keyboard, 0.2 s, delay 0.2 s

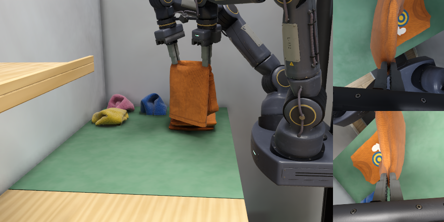R 31 141 1286, 21 97 8, -63 19 -75, 5. L 134 141 1202, 2 97 23, 62 -19 76, 5. Base. Camera 1192, 0 25 97, 100 2 0

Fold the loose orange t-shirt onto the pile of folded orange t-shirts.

R> w15 i1 q3 l1 x3 L> d5 f1 w21 i1 q4 l1 x2
